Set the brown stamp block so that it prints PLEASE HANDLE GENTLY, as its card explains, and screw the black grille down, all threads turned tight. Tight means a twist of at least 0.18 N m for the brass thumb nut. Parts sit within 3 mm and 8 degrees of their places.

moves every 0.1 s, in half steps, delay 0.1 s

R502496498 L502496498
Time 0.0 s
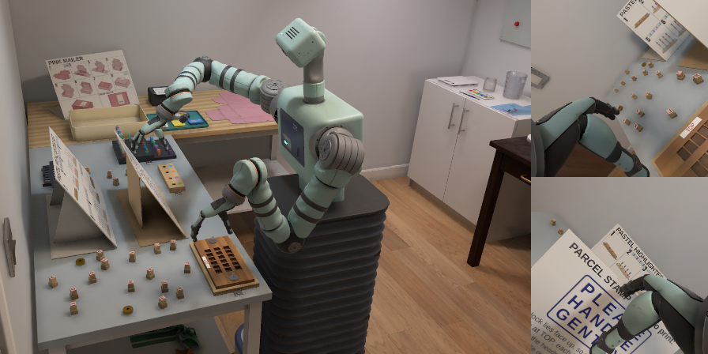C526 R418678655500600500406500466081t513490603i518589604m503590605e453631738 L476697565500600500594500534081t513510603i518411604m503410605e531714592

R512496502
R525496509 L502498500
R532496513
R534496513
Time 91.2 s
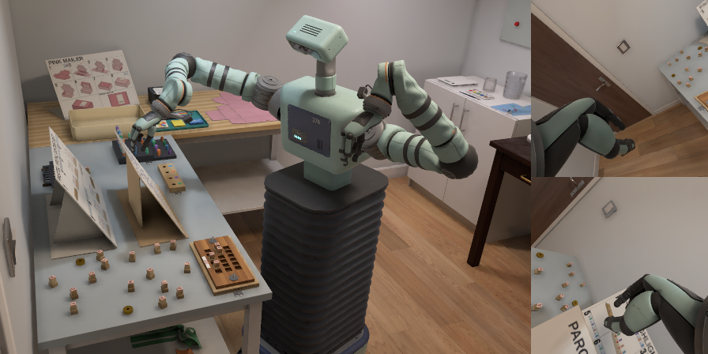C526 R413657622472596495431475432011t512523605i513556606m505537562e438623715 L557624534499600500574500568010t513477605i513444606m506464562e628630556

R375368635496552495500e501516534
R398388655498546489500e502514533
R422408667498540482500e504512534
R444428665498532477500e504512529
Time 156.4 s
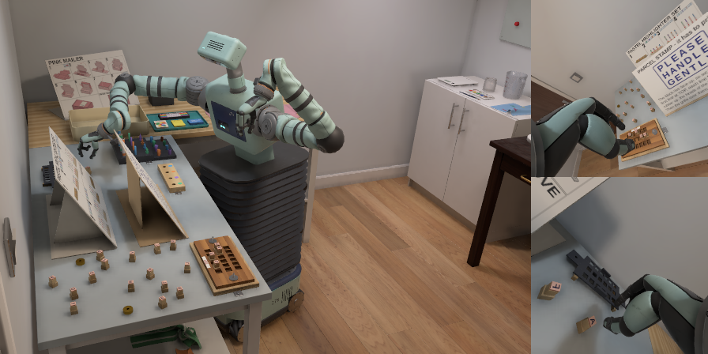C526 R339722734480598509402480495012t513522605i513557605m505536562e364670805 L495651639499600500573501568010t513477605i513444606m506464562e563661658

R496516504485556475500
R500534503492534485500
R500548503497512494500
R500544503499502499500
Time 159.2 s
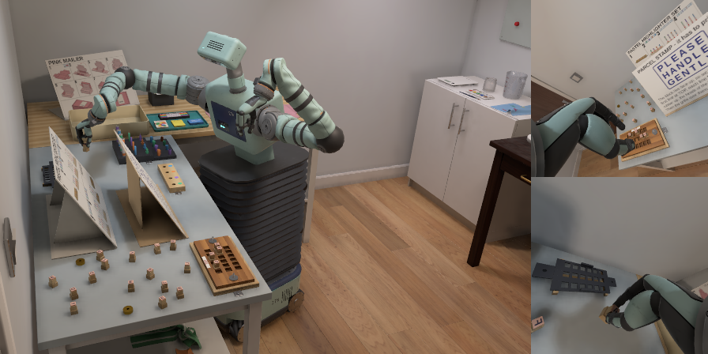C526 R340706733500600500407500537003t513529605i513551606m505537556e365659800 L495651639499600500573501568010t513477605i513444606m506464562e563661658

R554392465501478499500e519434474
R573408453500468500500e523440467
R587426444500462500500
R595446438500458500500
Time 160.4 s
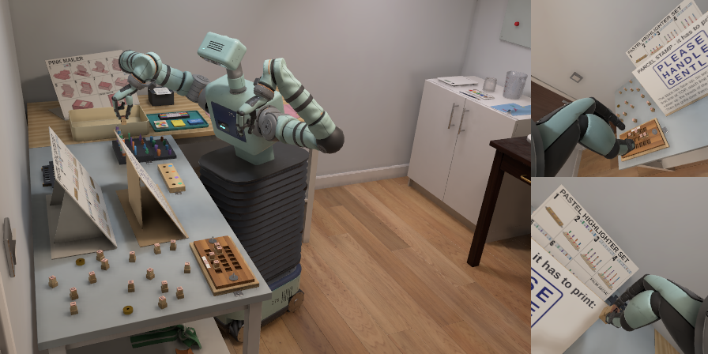C526 R387667701500600500406500465003t513529605i513551606m505537556e378638776 L495651639499600500573501568010t513477605i513444606m506464562e563661658

R503498503500498500500
hold
hold
hold
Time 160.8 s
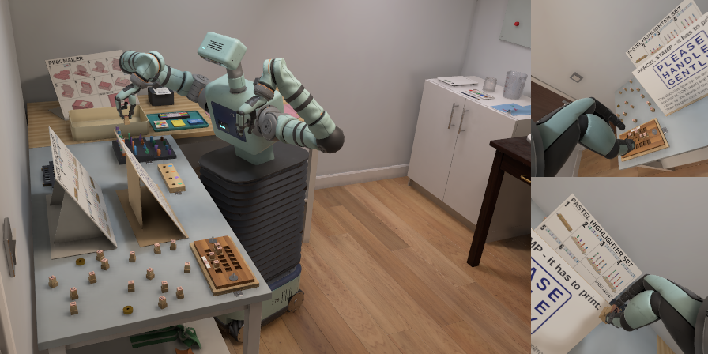C526 R389666700500600500407500462003t513529605i513551606m505537556e378638775 L495651639499600500573501568010t513477605i513444606m506464562e563661658

hold
R499498504
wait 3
B500502500
B501507500
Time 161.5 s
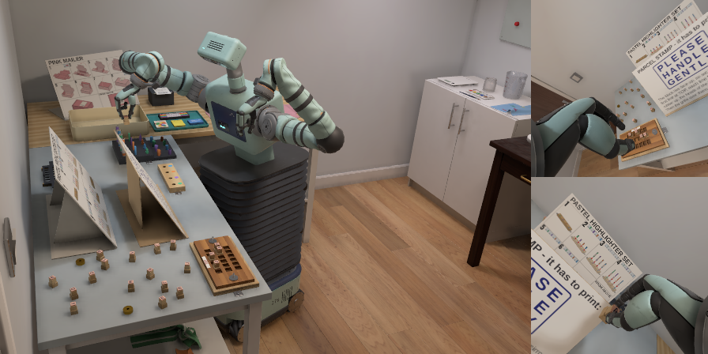C526 R389666700500600500407500462003t513529605i513551606m505537556e378638775 L495651639499600500573501568010t513477605i513444606m506464562e563661658

B501514500
B502522500
B503529500
B504536500
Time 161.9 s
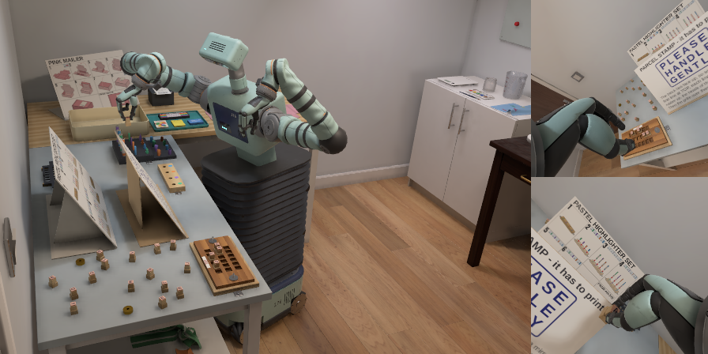C526 R392666696500600500407500462003t513529605i513551606m505537556e382638770 L498651635500600499573501568010t513477605i513444606m506464562e566661653

B504543499
B505549499
B505554500
B505559500
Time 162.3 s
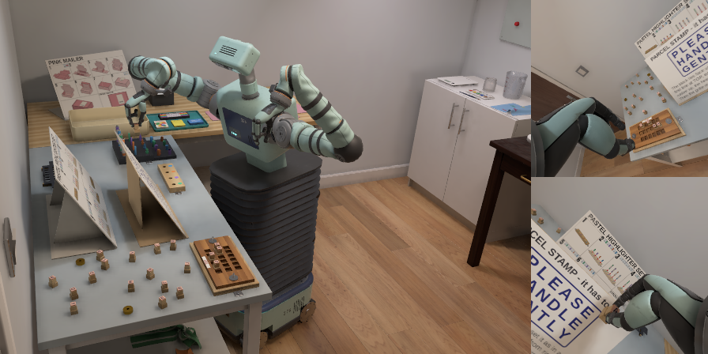C526 R403666681500600500407500462003t513529605i513551606m505537556e393638756 L509651620499600499573501568010t513477605i513444606m506464562e577661638

B506563500
B507566500
B507568499
B507569499
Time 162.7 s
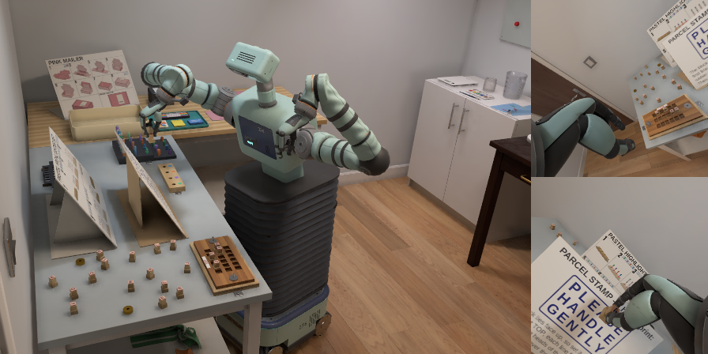C526 R420666659500600500407500462003t513529605i513551606m505537556e410638734 L526651598499600500573501568010t513477605i513444606m506464562e594661616

B506570500
B506570500
B507569499
B507567499
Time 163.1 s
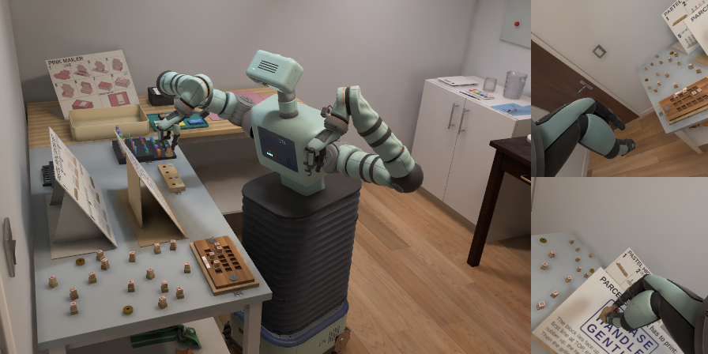C526 R438666634500600500407500462003t513528605i513551606m505537556e428638710 L544651573499600500573501568010t513477605i513444606m506464562e612661592

B506563500
B506560500
B505556500
B505550500
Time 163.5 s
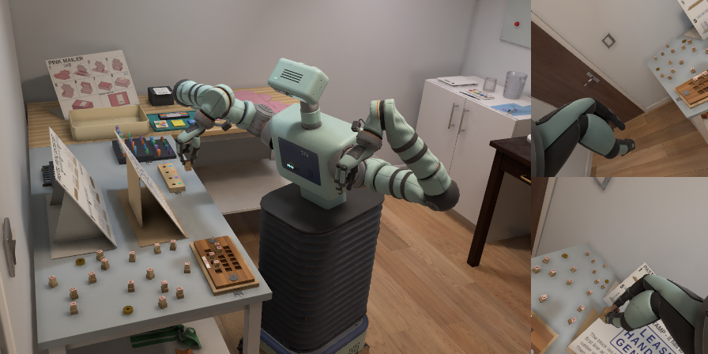C526 R455666611500600500407500463003t513529605i513551606m505537556e445638687 L561651550499600500574501568010t513477605i513444606m506464562e629661569

B504544500
B504538500
B503532499
B502525499
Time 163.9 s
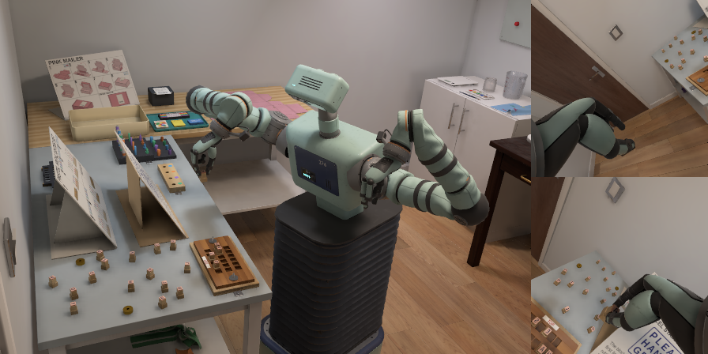C526 R468666595500600500407500463003t513528605i513551606m505537556e457638671 L573651534499600500574501568010t513477605i513444606m506464562e641661553

Rt502507498 B502517500
B501509500
hold
hold
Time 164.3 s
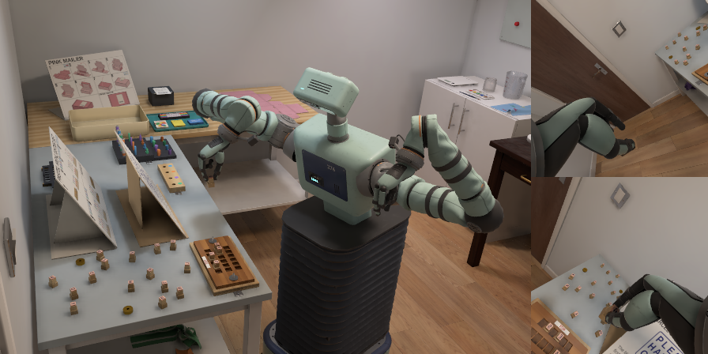C526 R472666589500600500407500463003t514528605i513551606m505537556e462638665 L578652527499600500574501568010t513477605i513444606m506464562e646660546

hold
hold
hold
R503526500498500496500
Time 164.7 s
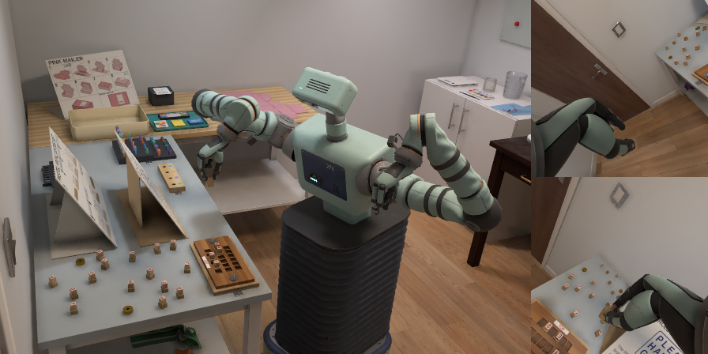C526 R472666590500600500407500463003t514528605i513551606m505537556e462638665 L578651528499600500574501568010t513477605i513444606m506464562e646661546

R501556501495500493500
R500584500494500489500
R503606497494500486500e472582498
R504616496494500486500e474596496
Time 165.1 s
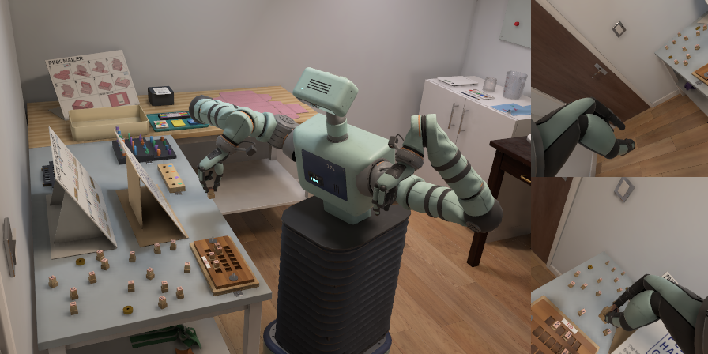C526 R473678589505600498407503463003t514528605i513551606m505537556e459646665 L578651528499600500574501568010t513477605i513444606m506464562e646661546

R505616494491500486500
R504606496492500488500
R504592498494500489500
R503576500494500489500
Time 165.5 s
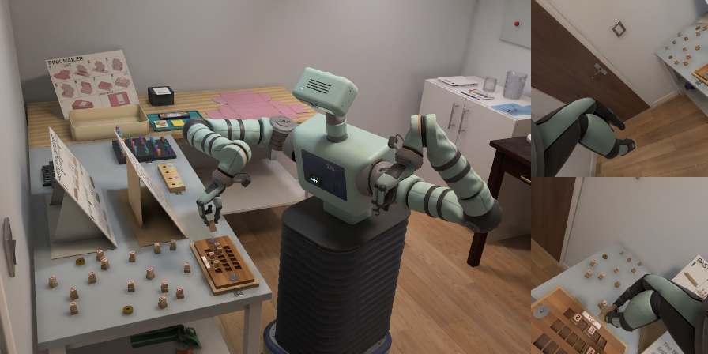C526 R474703587515599493408511462003t514528605i513551606m505537556e454665665 L578651528499600500574501568010t513477605i513444606m506464562e646661546

R503562500494500492500
R503546500497500494500
R501532499497500497500
R500514500497500497500t500507498
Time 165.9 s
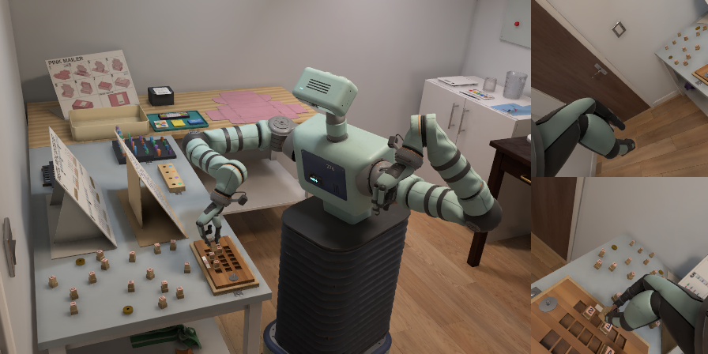C526 R474718586521597490409516462003t514528605i513551606m505537556e453676667 L578651528499600500574501568010t513477605i513444606m506464562e646661546

R500502503
hold
hold
hold
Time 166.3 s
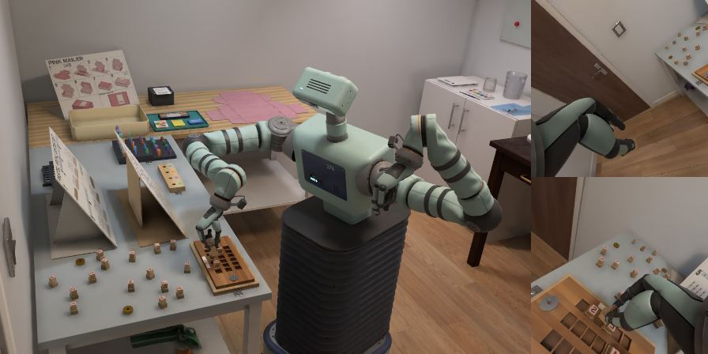C526 R474721586522597489409516462003t514528605i513550606m505537556e453678667 L578651528499600500574501568010t513477605i513444606m506464562e646661546

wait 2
R502514504500494503500
R502530504500490503500e502536504
R502530504499494501500
R499522504
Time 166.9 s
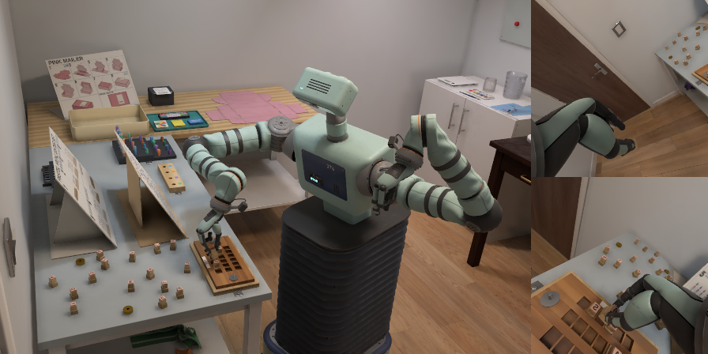C526 R475724586522597490410515458003t514528605i513550606m505537556e453682668 L578651528499600500574501568010t513477605i513444606m506464562e646661546

R500514503
R500506503
R497502506
R493498507500500503500t499507498
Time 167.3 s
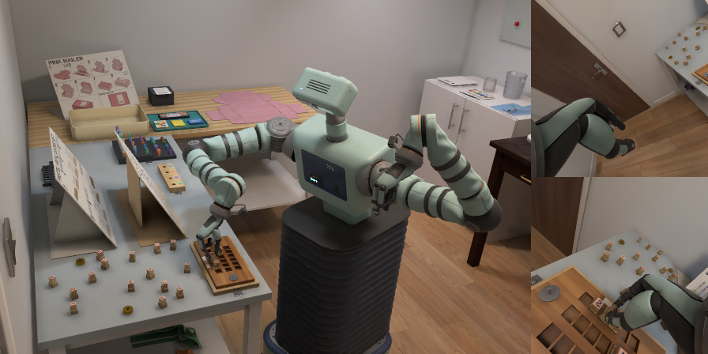C526 R474728586521597489411515458003t514528605i513550606m505537556e454685668 L578651528499600500574501568010t513477605i513444606m506464562e646661546

R496498504503500511500
R504498501508500518500
R510500498510500522500
R508500497510500525500
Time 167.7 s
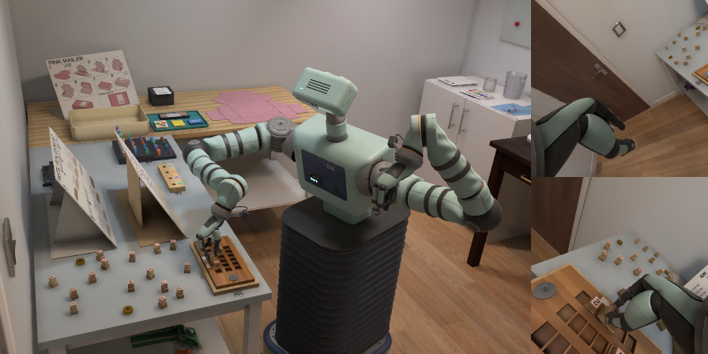C526 R474729586514599492410510458003t513528605i514550606m505537556e454683666 L578651528499600500574501568010t513477605i513444606m506464562e646661546

R510502498510500522500
R510504498508500518500
R506506500505500510500
R504506501
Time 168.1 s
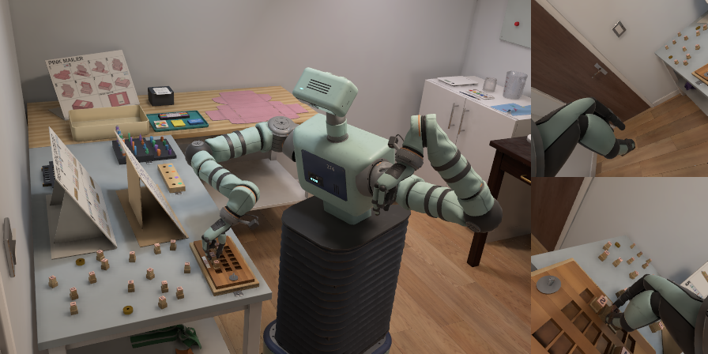C526 R475730585498600499409498458003t513528605i513550606m505537556e457681659 L578651528499600500574501568010t513477605i513444606m506464562e646661546

hold
hold
hold
Rt500504499i500496499
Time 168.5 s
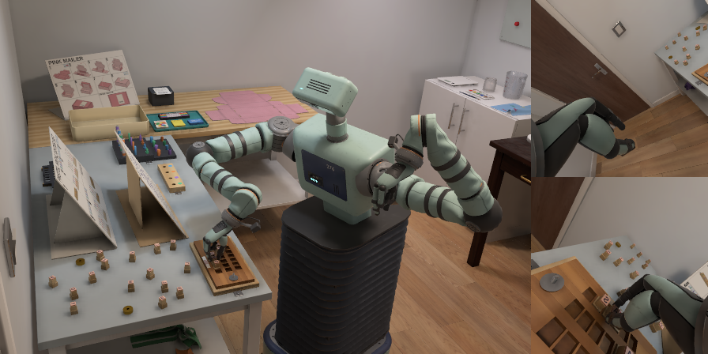C526 R476731585496600500409497458003t513528605i513550606m505537556e458681658 L578651528499600500574501568010t513477605i513444606m506464562e646661546

Rt501500500i500499500
Rt500499500i500501500
Rt500498500i500502500
Rt500498500i500502500
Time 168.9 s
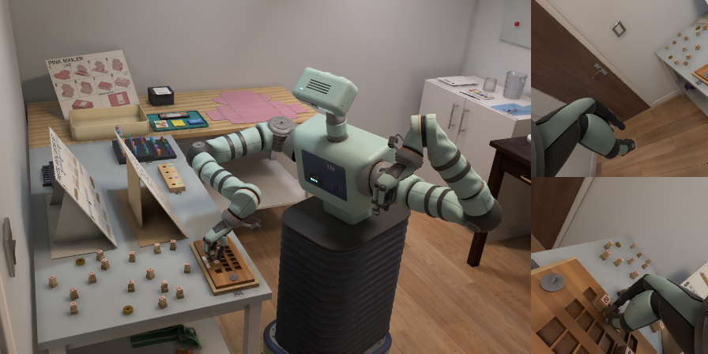C526 R476731585497600500409497458005t513526605i513551606m505537556e458681658 L578651528499600500574501568010t513477605i513444606m506464562e646661546

Rt500497500i500503500
Rt500496499i500504499m500500502
Rt500498499
hold
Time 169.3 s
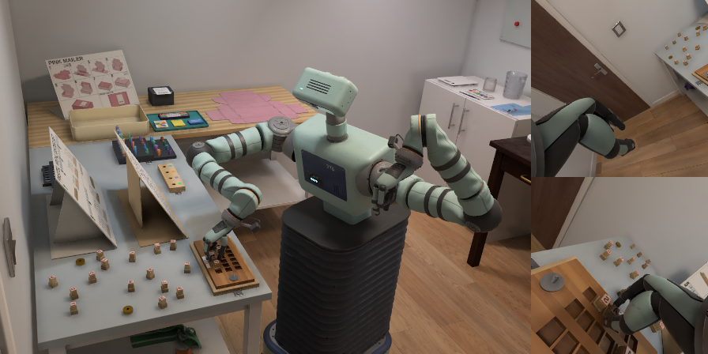C526 R476731585497600500409497458010t513523605i513555605m505537557e458682658 L578651528499600500574501568010t513477605i513444606m506464562e646661546

Ri499500500m500500502
R500482506
R498456509m500500502
R493436526500498500500m500500502
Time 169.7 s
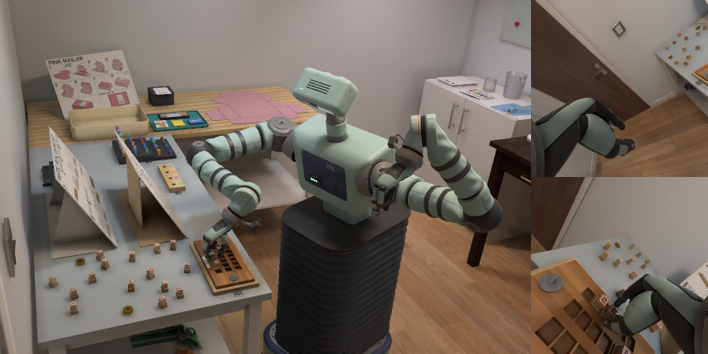C526 R476728586497600500409497458011t513523604i513556605m505536559e458681658 L578651528499600500574501568010t513477605i513444606m506464562e646661546

R483426555500494500500m500500502
R471426582500492500500m500500502
R465430601501492499500m500500502
R462432607503490497500
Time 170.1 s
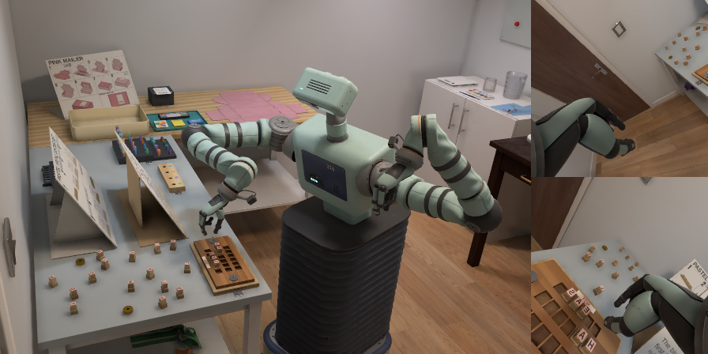C526 R471713599497600499411496454010t513523604i513556605m505536561e452670670 L578651528499600500574501568010t513477605i513444606m506464562e646661546

R462434606501490499500e487470624
R462434606501490499500e499474632
R462434606503490497500
R463434609504490498500
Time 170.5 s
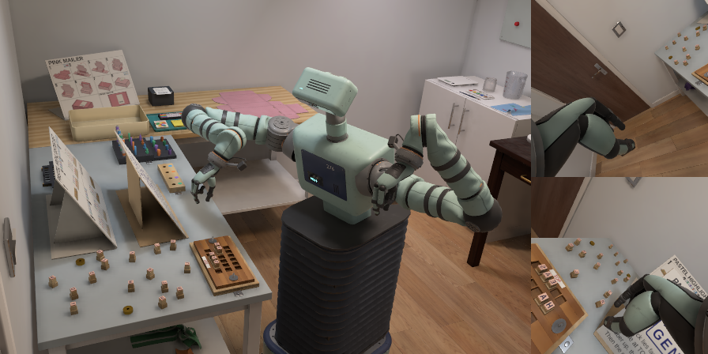C526 R463699622498600499415498447010t513523604i513555605m505536562e449663698 L578651528499600500574501568010t513477605i513444606m506464562e646661546

R463434609503490500500
R462432606501492499500
R462432606501490499500
R462434606501490499500
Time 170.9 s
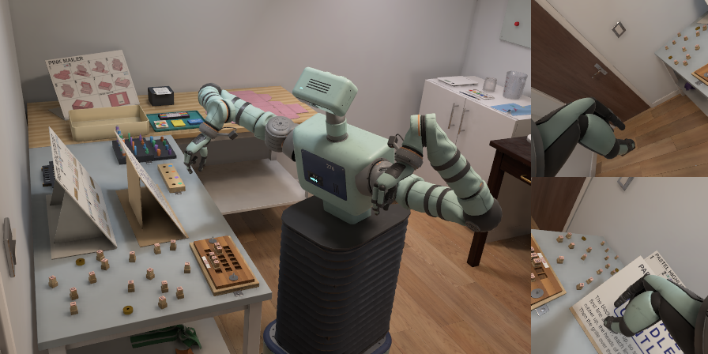C526 R455685645499600499419499441010t513523604i513555605m505536562e460653729 L578651528499600500574501568010t513477605i513444606m506464562e646661546

R465436601501490499500
R469440593501492499500e592472562
R471448582501492499500
R475456569501494499500
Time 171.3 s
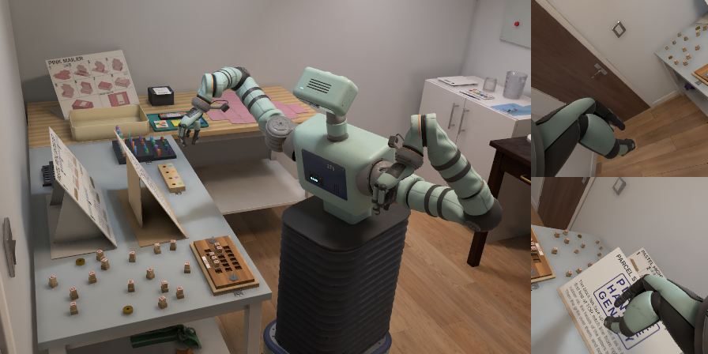C526 R447672666500600499424499436010t513523604i513555605m505536562e484642750 L578651528499600500574501568010t513477605i513444606m506464562e646661546

R480464558503496500500
R488474540501496501500
hold
R500496506
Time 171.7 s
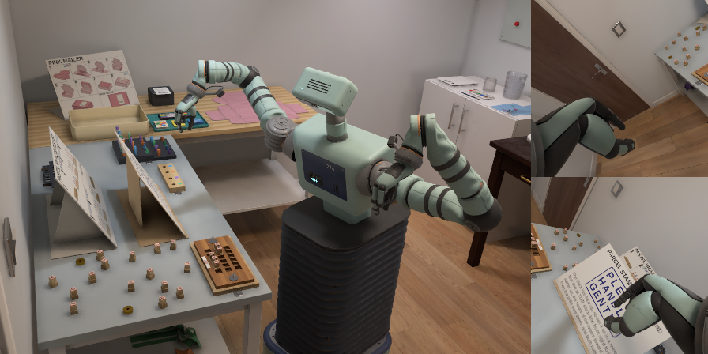C526 R443666676500600500426499433010t513523604i513555605m505536562e493642755 L578651528499600500574501568010t513477605i513444606m506464562e646661546

hold
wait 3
R503498500
R504498498
hold
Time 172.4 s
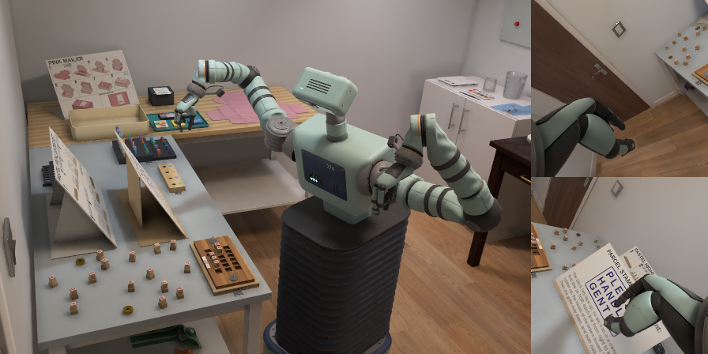C526 R443666676500600500426500433010t513523604i513555605m505536562e494642756 L578651528499600500574501568010t513477605i513444606m506464562e646661546

hold
hold
B500501498
B502502492
B504503483
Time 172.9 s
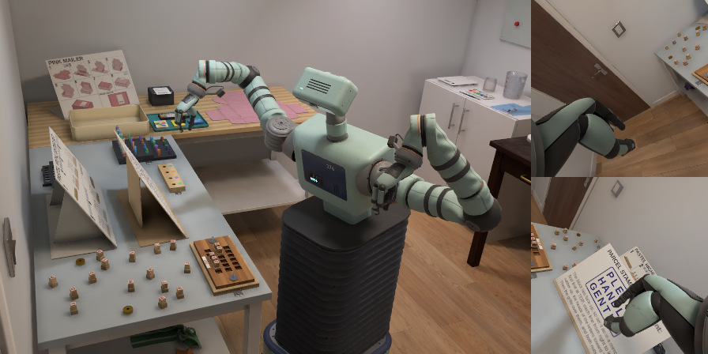C526 R444666676500600500426500433010t513523604i513555605m505536562e494642756 L577651528499600500574501567010t513477605i513444606m506464562e646661546

B506505474
B507507465
B509509457
B511510450
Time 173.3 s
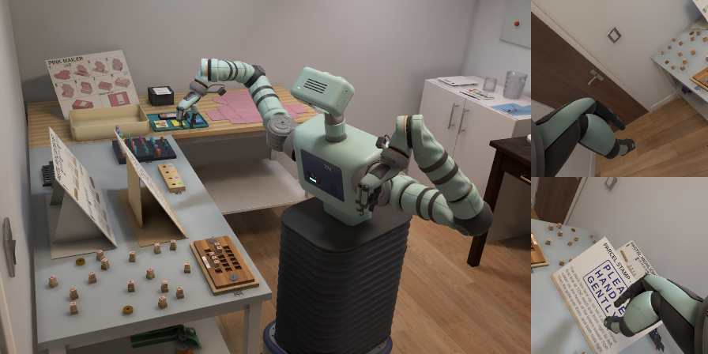C526 R444666684500600500421500439010t513523604i513555605m505536562e500642759 L566651526499600500579501562010t513477605i513444606m506464562e636661538

B513511443
B514513437
B515514431
B516514427
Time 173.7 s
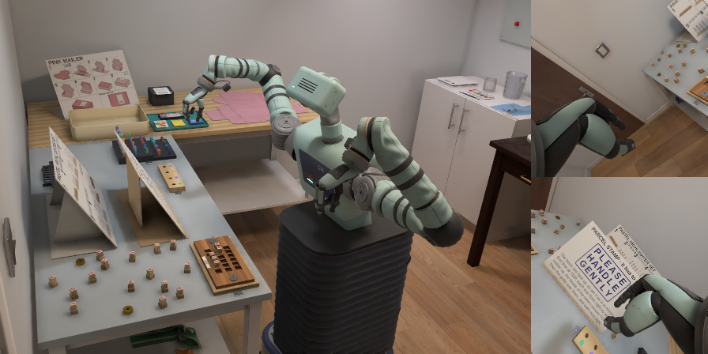C526 R448666700500600500412500453010t513523604i513555605m505536562e516642765 L541651524499600500588501547010t513477605i513444606m506464562e612661524

B517514424
B518515422
B518516420
B518515419
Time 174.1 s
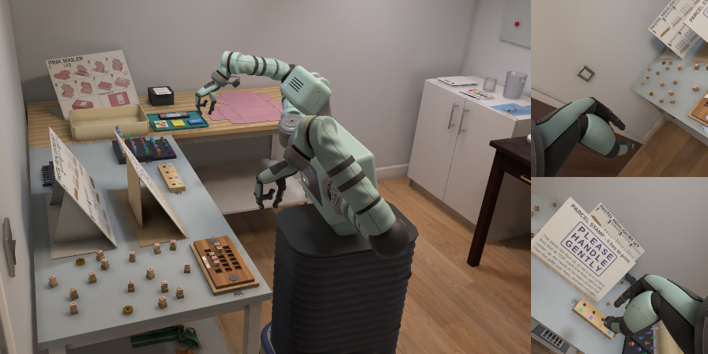C526 R457666721500600500403500475010t513523604i513555605m505536562e538642768 L507651528499600500597501526010t513477605i513444606m506464562e576661512

B518515420
B517515423
B517515425
B516514428
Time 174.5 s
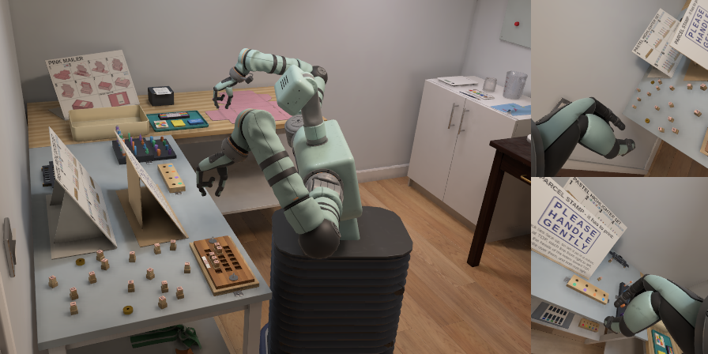C526 R472666740500600500400500499010t513523604i513555605m505536562e562642766 L473651541499600500600501501010t513477605i513444606m506464562e536661509

B514513433
B513512439
B512511446
B511509453
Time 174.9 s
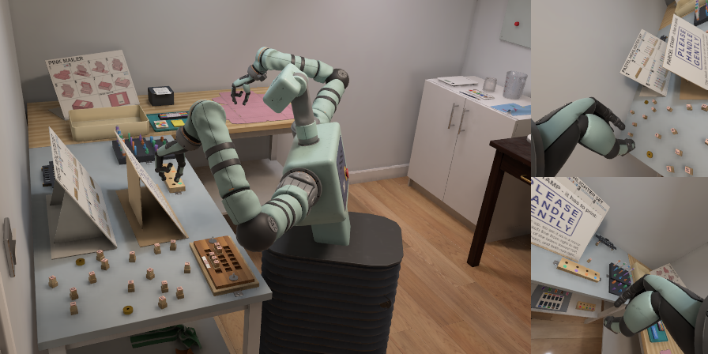C526 R488666753500600500402500520010t513523604i513555605m505536562e581642760 L448651558499600500598501481010t513477605i513444606m506464562e503661513

B509508460
B507506469
B505504477
B503503486
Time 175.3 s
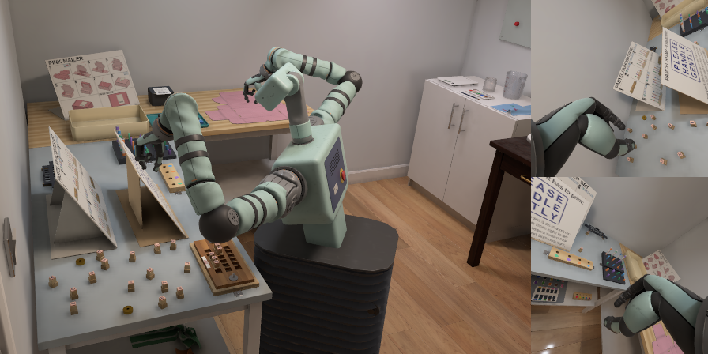C526 R498666760500600500405500532010t513523604i513555605m505536562e592642755 L434651571500600500595501468010t513477605i513444606m506464562e483661519

hold
hold
hold
hold
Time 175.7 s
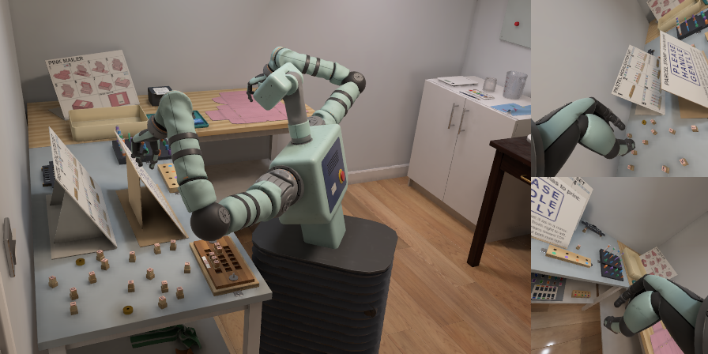C526 R501666761500600500406500534010t513523604i513555605m505536562e594642753 L432651573499600500594501466010t513477605i513444606m506464562e479661521

hold
L500498500
L493504498499504498500
L478512497499508496500
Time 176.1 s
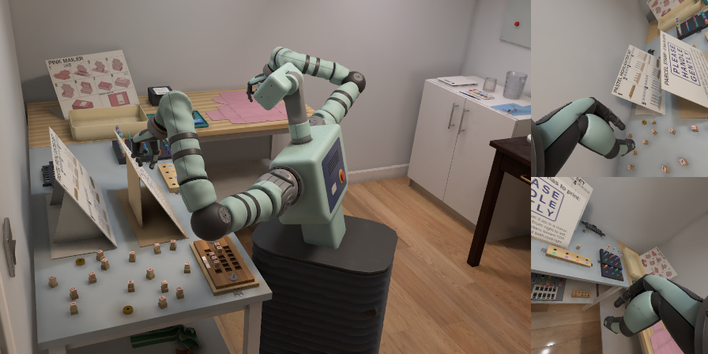C526 R500666761500600500406500534010t513523604i513555605m505536562e594642753 L431651573499600500594501466010t513477605i513444606m506464562e479661521

L460522500501512496500
L445534501500516494500e482508509
L434546499502520493500
L423558498504522494500
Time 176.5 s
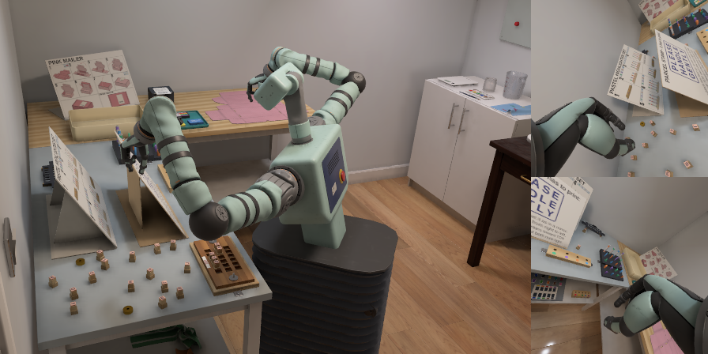C526 R501666761500600500406500534010t513523604i513555605m505536562e594642753 L423657573504600500591496458010t513477605i513444606m506464562e477661522

L416568497505520496500e475510513
L411578496506518498500e479510512
L412584492504516501500e476512515
Re496496501 L416588486503512503500e476510515
